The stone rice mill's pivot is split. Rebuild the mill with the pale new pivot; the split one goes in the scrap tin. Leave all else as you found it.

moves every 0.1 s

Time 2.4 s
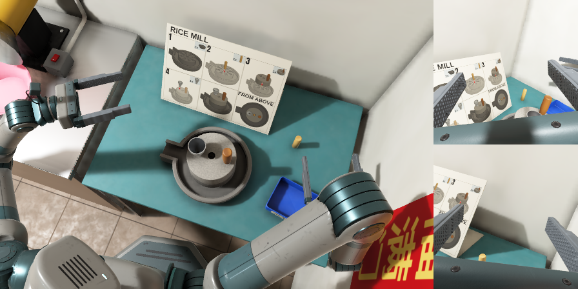C570 R573756336497507600600496504128e557670284 L434729373595507530531466411128e317789340

R499499499 L499499499
R499497499 L499498499
R499494499e500495501 L499494499e500495500
R499488499e500489501 L499488499e500489500
R499481499e501482501 L499481499e500482499
R500474499e500476501 L499474499e501476500
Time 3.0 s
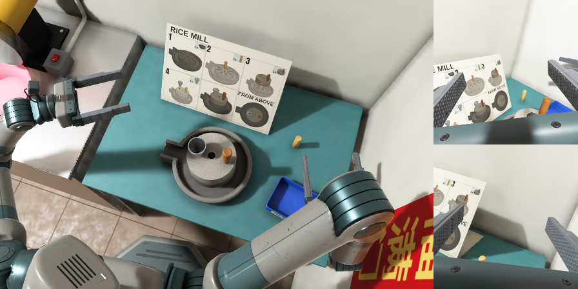C570 R573753336497507600600496504128e556667283 L434726373595507530531466411128e317786340

R500468499e497470501 L499468499e501471501
R500463499e495466501 L499464499e502467503
R499463499e495466501 L499464499e502466503
R499465499e497468501 L499466499e501468502
R499469499e500471501 L499469498e500471500
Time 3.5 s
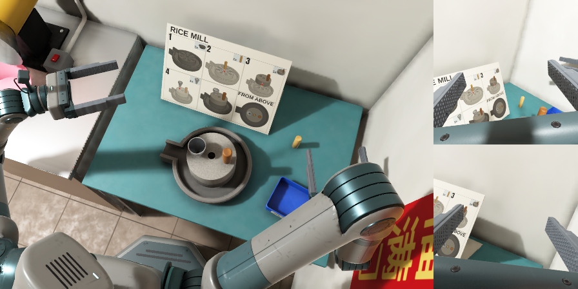C570 R573741336497507600600496504128e555655283 L434714373595507531531466411128e317774341

R499470499e501472501 L500470498e500471500
R499469499e500471501 L500470498e500471500
R499468499e499470501 L500469499e501471500
R499469498e500471501 L499469499e501471500
R499469498e500471501 L499469499e501471500
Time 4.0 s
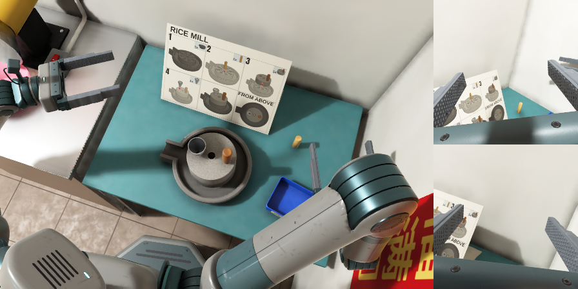C570 R573729336497507600600496504128e555643283 L434703373595507530531466411128e318763341

R499469499e500471501 L499469499e500471500
R499469499e500471501 L499469499e500471500
R499469499e500471502 L499469499e500471500
R499470499e500471502 L499470499e500471499
R499469499e500471502 L499470499e500471500
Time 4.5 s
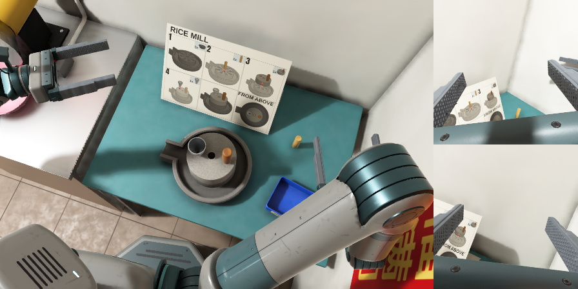C570 R573719336497507600600496504128e555632283 L434692373595507530531466411128e317751341

R499470499e500471501 L499470499e500472500
R500470499e501472501 L499471498e501472499
R500470499e501471501 L499470498e501472500
R499470499e501472502 L499471498e500472499
R499474499e504475502 L499474499e500474497
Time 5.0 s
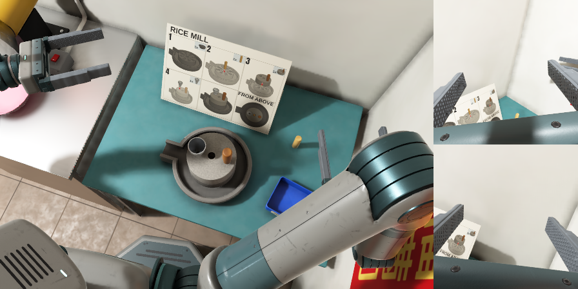C570 R573707336497507600600496504128e555621283 L434680372595507530531466411128e317740340

R499479498e505480503 L499479499e499479497
hold
L499493499
R499496499
hold
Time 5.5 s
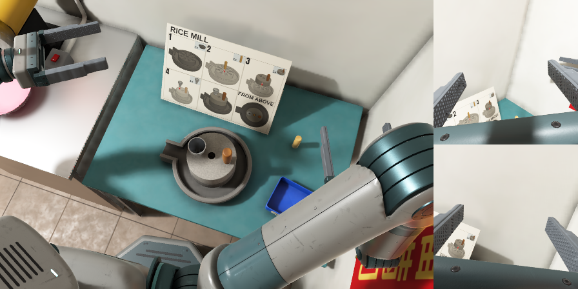C570 R573702336497507600600496504128e557616284 L434675373595507530531466411128e317735339

hold
hold
hold
hold
B499504499
B497514498
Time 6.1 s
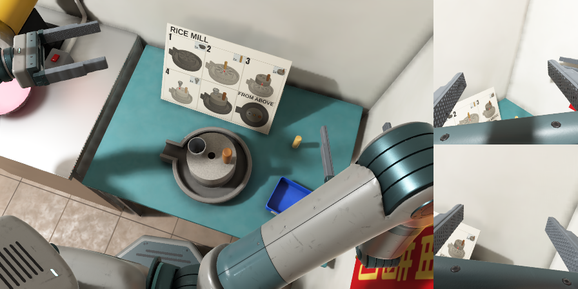C570 R573702336497507600600496504128e556615284 L434675373595507530531466411128e317735340

B494528496
B492541494
B490552493
B488560492
B488563491
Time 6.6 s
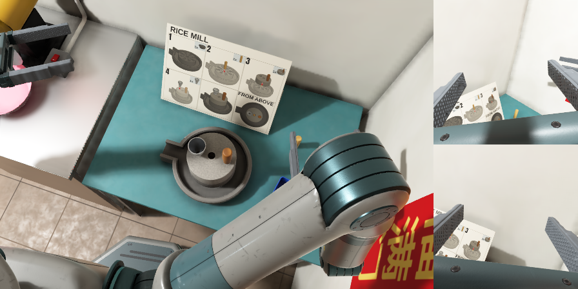C570 R555701332498507600600496502128e534615280 L417675371595507529530466411128e296735340

B488561491
B489556492
B490549493
B493538495
B495525497
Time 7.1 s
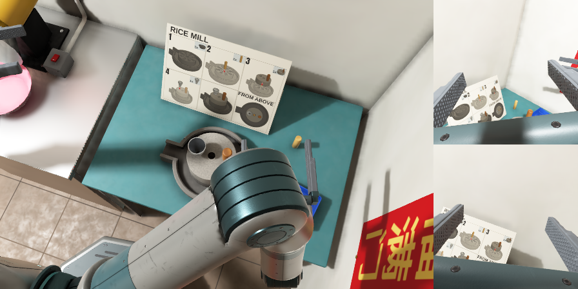C570 R528701326501507600600496499128e508615275 L391675370596507526527466410128e272735343

B498511499
hold
hold
hold
hold
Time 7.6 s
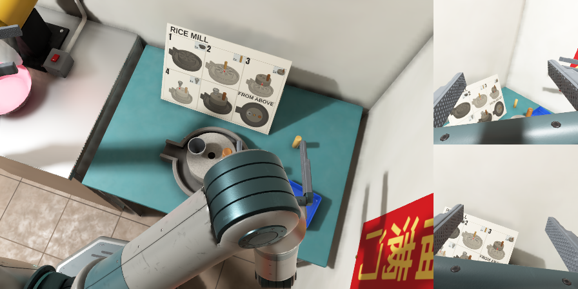C570 R526702326502507600600496499128e506615275 L389675370596507526527466410128e270735343

hold
hold
hold
L501499499
hold
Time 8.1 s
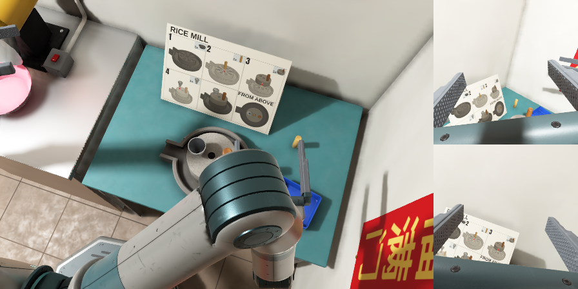C570 R524702326502507600600496499128e506615275 L388675370596507526526466410128e269735343

hold
hold
hold
R499499499
R501501498499501500500
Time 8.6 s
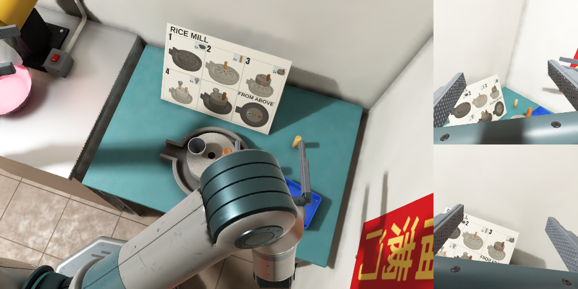C570 R525702326502507600600496499128e506615275 L388675370596507526526466410128e269735343

R504503498498501500500e498502508
R507506497496503499500e496503513
R511509495494504499500e494505519
R516513494492505498500e492507525
R520516492491507498500e489509531
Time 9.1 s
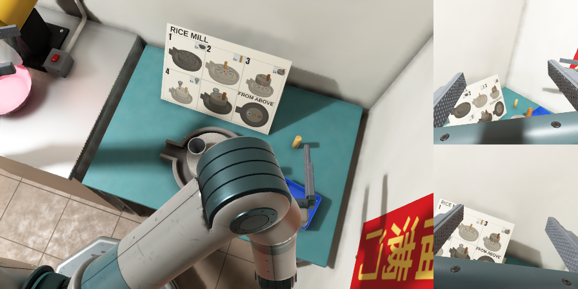C570 R529705325506514599600494495128e504616279 L388675370596507526526466410128e269735343

R524518492489508497500e487512536
R527519490488509497500e485515541
R529519489487510496500e483518546
R531518488486510495500e481523550
R532517489486510493500e478528553
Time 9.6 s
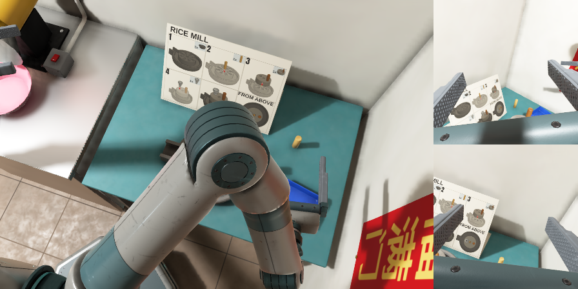C570 R540713321518529594598488484128e499622294 L388675370596507526527466410128e269735343

R533515490486510492500e476533555
R533513492486510491500e474538556
R532510494486510490500e471543557
R529507498487508489500e469548557
R526505502487507488500e467553554
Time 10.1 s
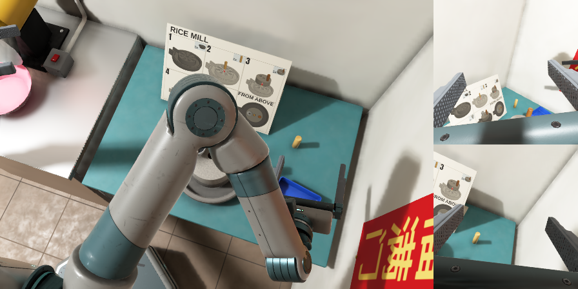C570 R551717319532542585594475477128e490636314 L388675370596507526527466410128e269735343

R523504507488505488500e466558551
R519503512489504487500e465562547
R514503517491502488500e464563543
R509503521492500488500e463565539
R504505525493499489500e463567533
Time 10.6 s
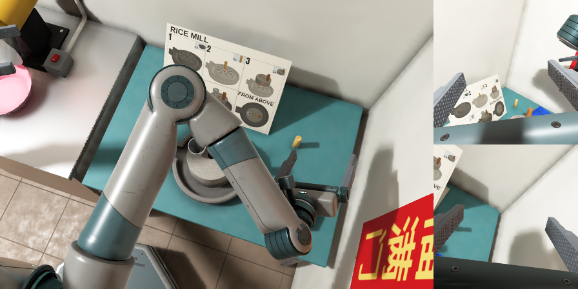C570 R559719325543548576587455479128e477659332 L388675370596507526527466410128e269735343

R499506528494497490500e464568528
R495508531495496491500e464565523
R491510532496495492500e465561518
R489511532497495493500e466558514
R486513530498494494500e467555511
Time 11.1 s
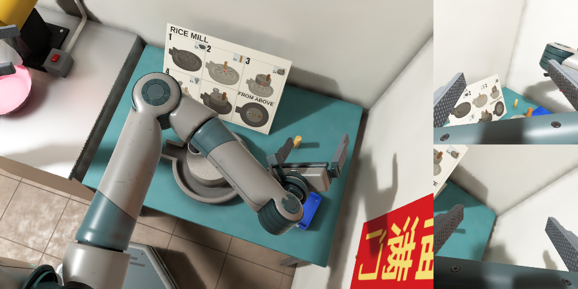C570 R557722335545549575583446486128e465682341 L388675370596507526527466410128e269735343

R485513528498494495500e472550506
R484513525498494496500e474543504
R485512522499495497500e476539502
R486511518499495498500e480532501
R489508514e484526500
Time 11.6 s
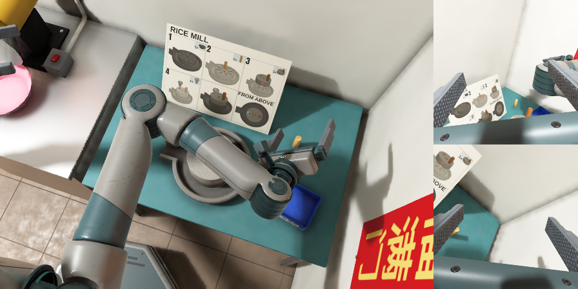C570 R551728346541549577580441494128e455699342 L388675370596507526526466410128e269735343

R492506510500497499500
R495504506
hold
hold
hold
hold
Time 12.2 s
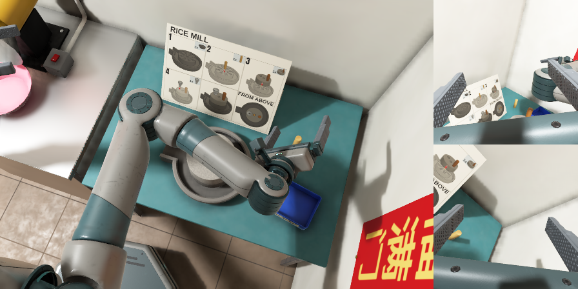C570 R549729348540548578580440496128e452703342 L388675370596507526526466410128e269735343

hold
hold
R500499497
hold
R500498497
hold
hold
R500499499
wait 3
R502501497
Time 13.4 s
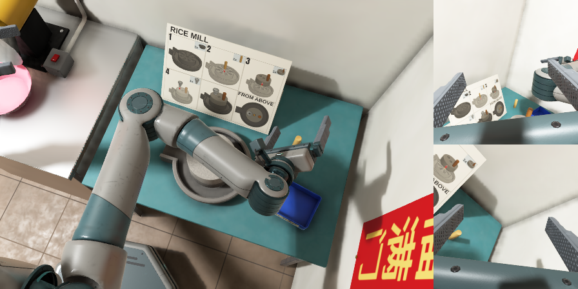C570 R549729348540548578580440496128e453703342 L388675370596507526526466410128e269735343

R504502496499501499500
R507504493e504513497
R509506491499502498500e505519495
R512509488498502498500e507524494
R515510486498503497500e507527493
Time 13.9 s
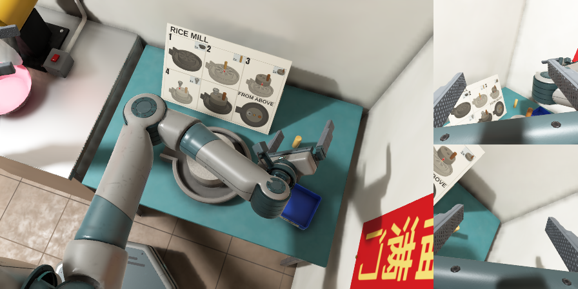C570 R552731346542549577579439495128e454708341 L388675370596507526526466410128e269735343

R518512484498503497500e508531492
R519513482497504496500e510536488
R521515480497504496500e511540486
R523515478496504495500e512544483
R524516477497504495500e514546479
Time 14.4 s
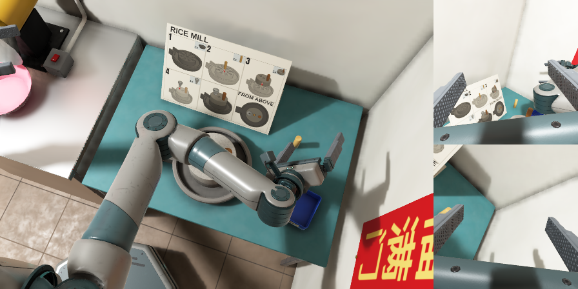C570 R560737339549550572576435494128e459721337 L388675370596507526526466410128e269735343

R524516476496503495500e514549476
R524516474496503494500e515551472
R523517474495502494500e515553468
R523516473495502493500e516555463
R522516474495501493500e516555459
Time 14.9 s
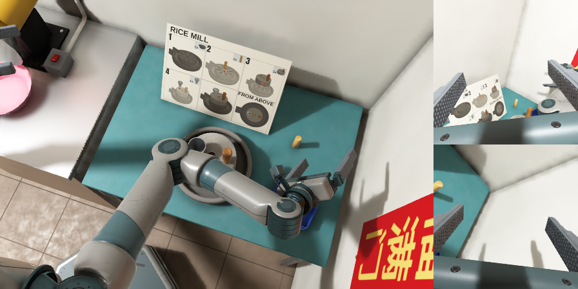C570 R569743331554550567571430496128e465740326 L388675370596507526526466410128e269735343

R521515474495500493500e516555454
R519515475495499493500e517553450
R517514477495497494500e517551446
R515514480495496494500e518549442
R513512484495494494500e519545438
